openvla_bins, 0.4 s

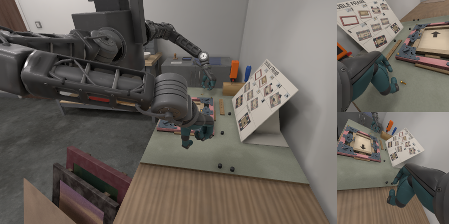R 78 92 517, 5 85 52, 73 -39 57, 10, tips 17 29 106, 17 65 108, 6 43 74, -10 40 66. L 258 -151 1200, -18 91 37, -57 -40 71, 10, tips 18 -30 107, 17 -65 108, 6 -44 74, -10 -40 66. Base. Camera 1392, -5 -85 -52

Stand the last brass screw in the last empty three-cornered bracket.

128 128 128 128 128 128 26 128 128 128 128 128 128 128 128 128 128 128 128 125 134 132 126 173 166 26 128 128 128 128 128 128 128 128 128 128 128 128 128 128 128
